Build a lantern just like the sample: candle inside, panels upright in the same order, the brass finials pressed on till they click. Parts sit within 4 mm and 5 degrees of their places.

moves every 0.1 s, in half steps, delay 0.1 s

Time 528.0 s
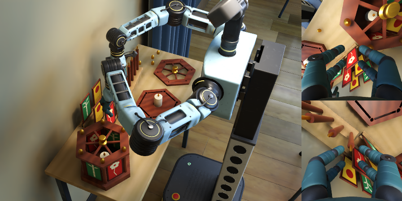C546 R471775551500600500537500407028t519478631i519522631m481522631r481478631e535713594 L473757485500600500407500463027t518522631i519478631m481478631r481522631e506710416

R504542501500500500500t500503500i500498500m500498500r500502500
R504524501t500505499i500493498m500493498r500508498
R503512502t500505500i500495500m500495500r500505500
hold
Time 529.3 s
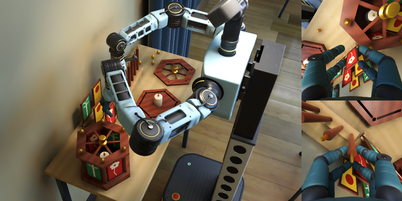C546 R471778551500600500537500407011t519487631i519514631m481508628r481492628e534716594 L473757485500600500407500463027t518522631i519478631m481478631r481522631e506710416

R546424462i500491497m500498499r500502499
R570440439t500506498i500490497m500497499r500503499
R591460420t500507498i500488496m500496499r500504499
R604478407t500508497i500487495m500494498r500506498
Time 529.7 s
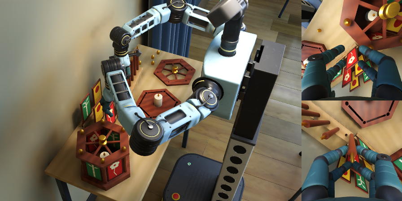C546 R477767545500600500537500407011t519487630i519514631m481507628r481493628e535710595 L473757485500600500407500463027t518522631i519478631m481478631r481522631e506710416

R608492402t500509497i500485494m500493497r500507497
R611502402t500510496i500484493m500492496r500508496
R607516404
R598528413
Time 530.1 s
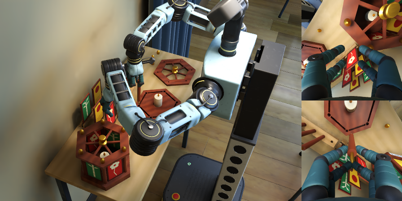C546 R493766530499600500537501407010t519487631i519514631m481506628r481494628e536706594 L473757485500600500407500463027t518522631i519478631m481478631r481522631e506710416

R576540434
R552546458
R528536478
hold
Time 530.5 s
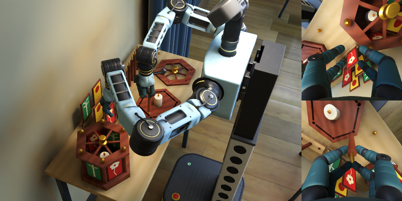C546 R503771520500600500537500407010t519487631i519514631m481506628r481494628e534707590 L473757485500600500407500463027t518522631i519478631m481478631r481522631e506710416

R507508497
hold
hold
hold
hold
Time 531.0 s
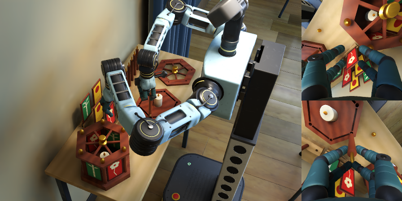C546 R504773519500600500537500407010t519487631i519514631m481506628r481494628e534708589 L473757485500600500407500463027t518522631i519478631m481478631r481522631e506710416

R504502501
R507504500
R509506501
R509506501
R506506502
R504506501
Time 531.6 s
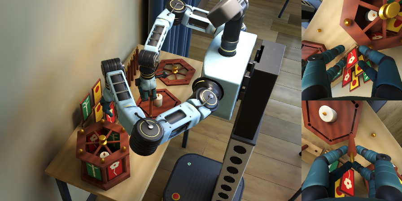C546 R505774519500600500537500407010t519487631i519514631m481506628r481494628e534708589 L473757485500600500407500463027t518522631i519478631m481478631r481522631e506710416

R503508502
R503510502
R503512502
R504512501
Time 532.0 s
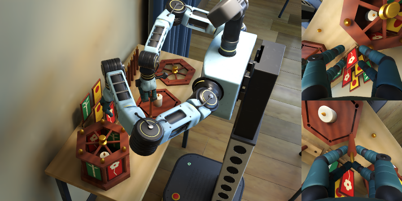C546 R505775519500600500537500407010t519487631i519514631m481506628r481494628e534709589 L473757485500600500407500463027t518522631i519478631m481478631r481522631e506710416

R503514500
R503514500
R502514501
R503514502
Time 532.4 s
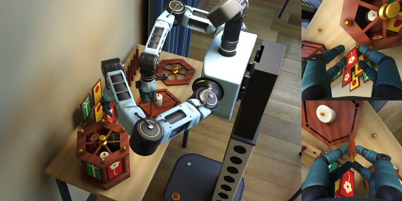C546 R505778519500600500537500407010t519487631i519514631m481506628r481494628e534710589 L473757485500600500407500463027t518522631i519478631m481478631r481522631e506710416

R503514502
R503514502
hold
hold
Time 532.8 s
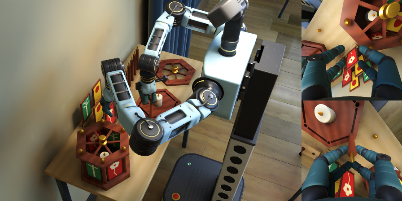C546 R505780519500600500537500407010t519487631i519514631m481506628r481494628e533711589 L473757485500600500407500463027t518522631i519478631m481478631r481522631e506710416

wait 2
R503500500t500507497i500488495m500494497r500506497
Rt500503499i500496498m500498499r500502499
Rt500499500i500501500m500501500r500499500
R503494502t500497500i500503500m500503500r500497500
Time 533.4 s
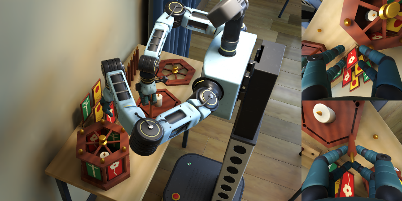C546 R505781519500600500537500407011t519487631i519514631m481506628r481494628e533711589 L473757485500600500407500463027t518522631i519478631m481478631r481522631e506710416

R503474502t500495500i500505500m500505500r500495500
R503450502t500490500i500509500m500512502r500488502
R502420501t500492500i500507500m500513502r500488502
R499402504t500496500i500503500m500510502r500490502
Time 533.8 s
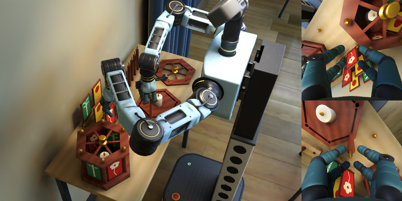C546 R505777519500600500537500407025t519480631i519521631m481514629r481486629e534710589 L473757485500600500407500463027t518522631i519478631m481478631r481522631e506710416

R488404521
R472420544m500503501r500497501
R451446573
R433468595
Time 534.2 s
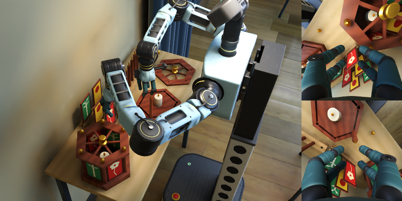C546 R503763522500600500537500407028t519478631i519522631m481521631r481479631e535704591 L473757484500600500407500463027t518522631i519478631m481478631r481522631e506710416

R426486609
R421498616
R420506617
R417512618
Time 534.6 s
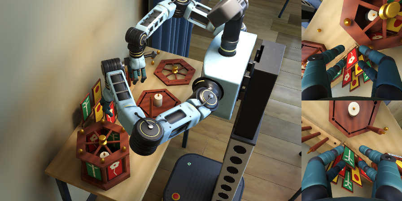C546 R491761538500600499537499407028t519478631i519522631m481522631r481479631e538705598 L473757485500600500407500463027t518522631i519478631m481478631r481522631e506710416

R419516614
R423520610
R438524591
R455526571
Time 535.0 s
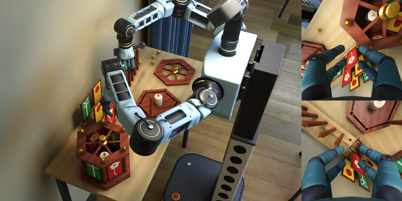C546 R479763555501600499537499407028t519478631i519522631m481522631r481479631e539708603 L473757485500600500407500463027t518522631i519478631m481478631r481522631e506710416

R474520543
hold
R497504508
hold
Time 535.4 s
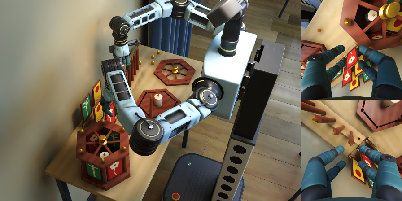C546 R474766562500600500537499407028t519478631i519522631m481522631r481479631e539710604 L473757485500600500407500463027t518522631i519478631m481478631r481522631e506710416

hold
hold
R503518500
R503536500
R503558500
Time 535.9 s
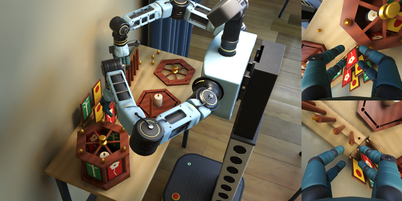C546 R474767562500600500537500407028t519478631i519522631m481522631r481479631e539710603 L473757485500600500407500463027t518522631i519478631m481478631r481522631e506710416

R502568501
R503568500
R504558501t500505500i500494500m500494500r500506500
R504542501i500496500m500496500r500503500
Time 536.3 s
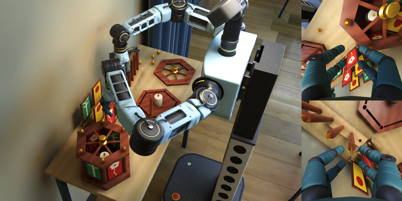C546 R474777562500600500537500407028t519478631i519522631m481522631r481479631e538715603 L473757485500600500407500463027t518522631i519478631m481478631r481522631e506710416

R504526501t500504499i500493498m500493498r500507498
Rt500503500i500496500m500496500r500504500
Rt500504500i500496500m500496500r500504500
Rt500503501i500497501m500497501r500503501
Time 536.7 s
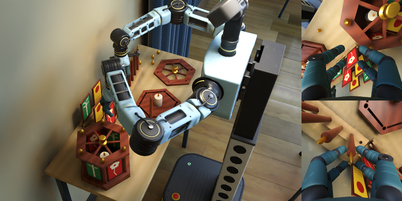C546 R474782562500600500537500407016t519483630i519516630m481515630r481485630e538717604 L473757485500600500407500463027t518522631i519478631m481478631r481522631e506710416

Rt500504501i500496501m500496501r500504501
Rt500501500i500499500m500499500r500501500
Rt500504498i500493497m500494497r500506497
R502496501t500507496i500488494m500490495r500510495
R502478501t500508496i500486493m500488494r500512494
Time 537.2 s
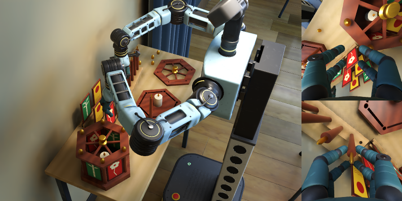C546 R474782562500600500537500407012t519486631i519514631m481511630r481489630e538717604 L473757485500600500407500463027t518522631i519478631m481478631r481522631e506710416

R503454500t500509497i500485494m500490496r500510496
R506430495t500509497
R512416486
R528420464t500510497i500485494
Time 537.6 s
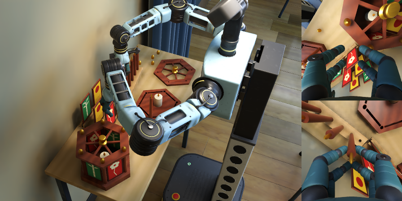C546 R474775561500600500537500407010t519486630i519513630m481506628r481494628e538715604 L473757485500600500407500463027t518522631i519478631m481478631r481522631e506710416

R544436438t500510496m500492496r500508496
R561460413
R569482399500498500500
R569508399e489488470
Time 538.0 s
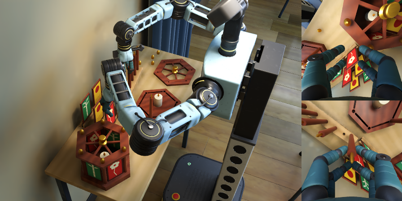C546 R480766552500600500537500407010t519487630i519513631m481506628r481494628e539710603 L473757485500600500407500463027t518522631i519478631m481478631r481522631e506710416

R563528410
R546542435
R530546460
R515534482
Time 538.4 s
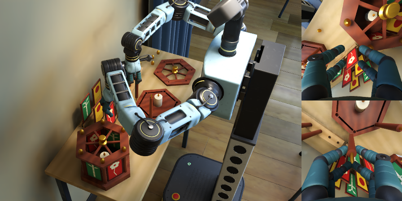C546 R488770539500600500537501407010t519487630i519513631m481506628r481494628e537708599 L473757485500600500407500463027t518522631i519478631m481478631r481522631e506710416

R509520494
hold
hold
hold
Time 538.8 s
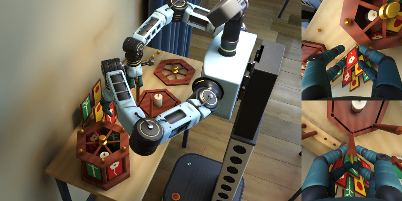C546 R490773537500600500537500407010t519487630i519513631m481506628r481494628e536710598 L473757485500600500407500463027t518522631i519478631m481478631r481522631e506710416

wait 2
R503502502
R505504503498500499500
R507506505
R507506505497500498500
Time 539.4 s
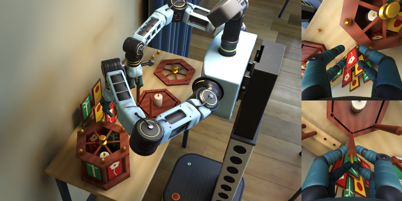C546 R490774537500600500537500407010t519487630i519513631m481506628r481494628e536710598 L473757485500600500407500463027t518522631i519478631m481478631r481522631e506710416

R505506503
hold
R503506502
R503510502
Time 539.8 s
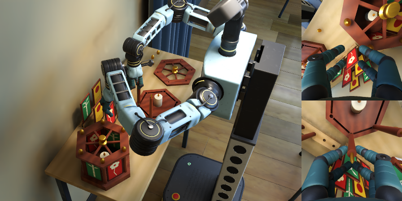C546 R490775538501600498537498407010t519487630i519513631m481506628r481494628e537711599 L473757485500600500407500463027t518522631i519478631m481478631r481522631e506710416

R503512502
R504514501
R503514500
R503514500
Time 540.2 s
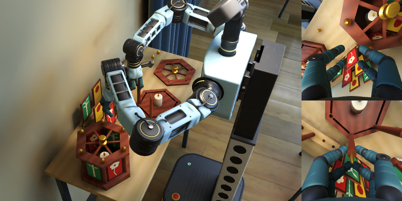C546 R490777538501600498537498407010t519487630i519513631m481506628r481494628e536712599 L473757485500600500407500463027t518522631i519478631m481478631r481522631e506710416

R502514501
R503514502t500509497i500484493
R503514502
R503512502
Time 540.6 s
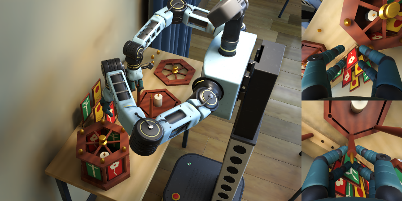C546 R490779538501600498537498407010t519487630i519513631m481506628r481494628e536713599 L473757485500600500407500463027t518522631i519478631m481478631r481522631e506710416

hold
R503504500
R503502500
hold
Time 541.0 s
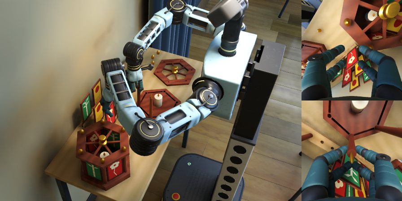C546 R490781538501600498537498407010t519487631i519513631m481506628r481494628e536714599 L473757485500600500407500463027t518522631i519478631m481478631r481522631e506710416

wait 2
R503500502t500505498i500492497m500496498r500504498
Rt500499500i500499500m500501500r500501500
Rt500498500i500502500m500502500r500498500
R502494501t500496500i500504500m500504500r500496500
R502472501t500491500i500509500m500511501r500488501
R502444501t500498500i500503500m500506501r500494501
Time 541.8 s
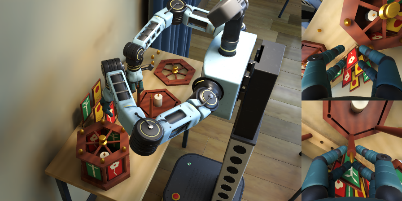C546 R490781538501600498537498407015t519484631i519515631m481508628r481492628e536714599 L473757485500600500407500463027t518522631i519478631m481478631r481522631e506710416

R502410504t500496500i500505500m500510502r500490502
R500388510500498500500m500507502r500493502
R491394533500492500500
R481418562500484500500m500504501r500496501
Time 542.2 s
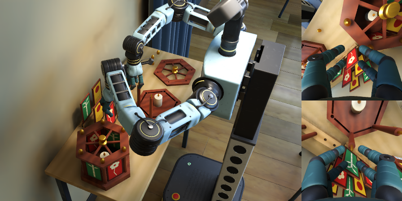C546 R490770538501600498538498407026t519479631i519521631m481518630r481482630e537709599 L473757485500600500407500463027t518522631i519478631m481478631r481522631e506710416

R469458596502472501500
R459490620502464501500
R454516634503458502500r500499500
R454528634503458502500
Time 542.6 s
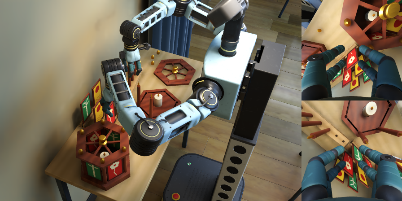C546 R486761549501600499548498412028t519478631i519522631m481521631r481479631e540706604 L473757485500600500407500463027t518522631i519478631m481478631r481522631e506710416

R462530617503464502500
R472526592502474501500
R483516559
hold
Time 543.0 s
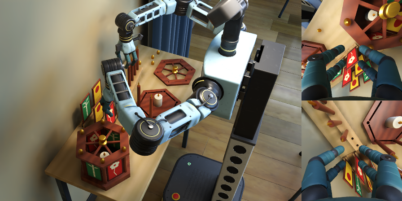C546 R479765568500600499564499423028t519478631i519522631m481521631r481478631e543710611 L473757485500600500407500463027t518522631i519478631m481478631r481522631e506710416

hold
hold
hold
hold
R502518501
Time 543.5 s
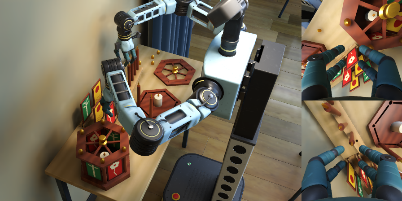C546 R478766572500600500567500425028t519478631i519522631m481521631r481478631e544711612 L473757485500600500407500463027t518522631i519478631m481478631r481522631e506710416

R502538501
R503560500
R503570500
R503568500
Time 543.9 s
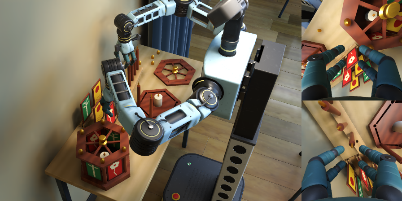C546 R478770572500600500566500425028t519478631i519522631m481521631r481478631e543713612 L473757485500600500407500463027t518522631i519478631m481478631r481522631e506710416

R503558500t500505500i500494500m500494500r500506500
R502542501t500503500i500498499m500498499r500502499
R503526502t500504499i500492498m500492498r500508498
Rt500504500i500495500m500495500r500505500
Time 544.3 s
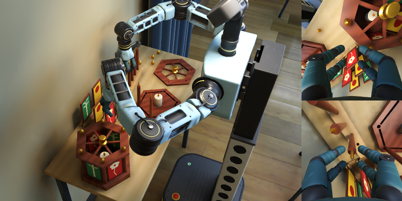C546 R478780572500600500567500425022t519481631i519519631m481519631r481481631e543717612 L473757485500600500407500463027t518522631i519478631m481478631r481522631e506710416

Ri500497501m500497501r500503501
R503500500t500503501i500497501m500498501r500502501
Rt500504501i500496501m500496501r500504501
Rt500504500i500496500r500504500
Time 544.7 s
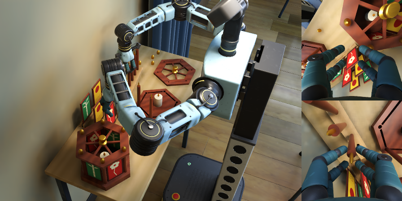C546 R478782572500600500566500425015t519484631i519515631m481515631r481485631e543718612 L473757485500600500407500463027t518522631i519478631m481478631r481522631e506710416

Rt500503499i500494498m500495498r500505498
R503496502t500507496i500488494m500490495r500510495
R503476502t500509495i500483492m500487493r500513493
R504450501i500485493
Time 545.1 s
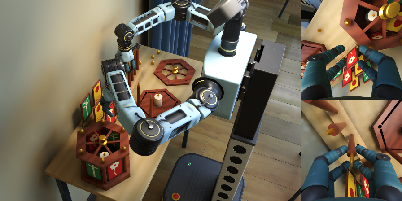C546 R478782571500600500566500425011t519486631i519514631m481509630r481491630e543718612 L473757485500600500407500463027t518522631i519478631m481478631r481522631e506710416

R510418492t500511496i500484493m500491496r500509496
R523398482m500491496
R543394459
R567404440
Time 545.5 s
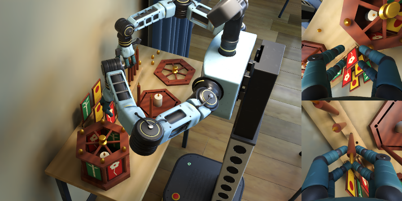C546 R479772571500600500566500425010t519486630i519513631m481506628r481494628e544713612 L473757485500600500407500463027t518522631i519478631m481478631r481522631e506710416

R585424421
R598440410
R604456404e504464491
R606466401
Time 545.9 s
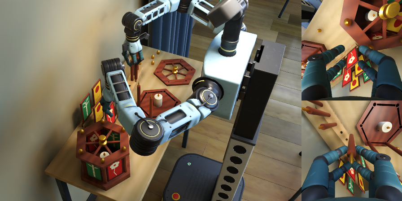C546 R489759560499600500566501425010t519487630i519513631m481506628r481494628e546707613 L473757485500600500407500463027t518522631i519478631m481478631r481522631e506710416

R609476401
R611484397
R611494397
R611504397
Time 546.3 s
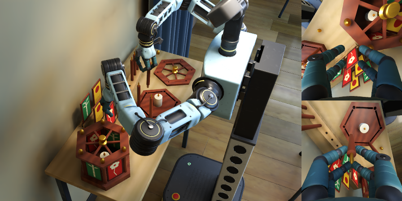C546 R504755545499600500566501425010t519487630i519513631m481506628r481494628e545702610 L473757485500600500407500463027t518522631i519478631m481478631r481522631e506710416

R609522401
R603542406
R588570420
R568590438
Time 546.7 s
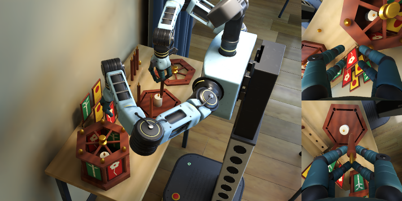C546 R520757530499600501566501425010t519487630i519513631m481506628r481494628e542699603 L473757485500600500407500463027t518522631i519478631m481478631r481522631e506710416

R548592460498500499500
R528580478
R516554492
hold
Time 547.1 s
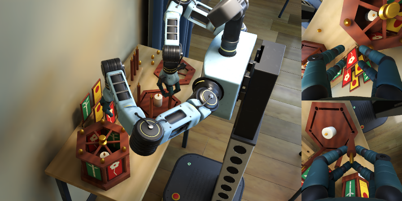C546 R528770522500600501566501425010t519487630i519513631m481506628r481494628e538703596 L473757485500600500407500463027t518522631i519478631m481478631r481522631e506710416

hold
hold
hold
hold
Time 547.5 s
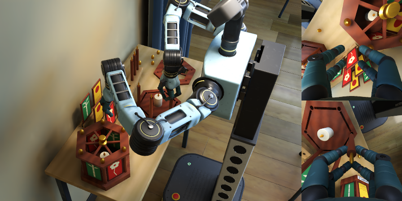C546 R529774521500600500566500425010t519487630i519513631m481506628r481494628e537704596 L473757485500600500407500463027t518522631i519478631m481478631r481522631e506710416

R502500501
R504502501
R506506502
R508506503
R508506503
R506504502
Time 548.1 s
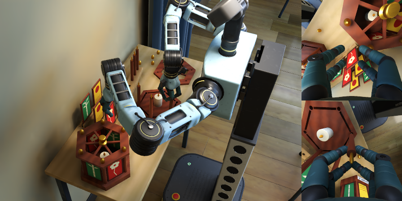C546 R529774521500600500566500425010t519487630i519513631m481506628r481494628e537705596 L473757485500600500407500463027t518522631i519478631m481478631r481522631e506710416

R506506502
R504510501
R504512501
R502514501
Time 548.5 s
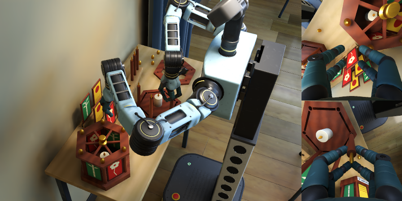C546 R530775521500600500566500425010t519487630i519513631m481506628r481494628e537705596 L473757485500600500407500463027t518522631i519478631m481478631r481522631e506710416

R502514501
R502514501
R503514502
R504514501
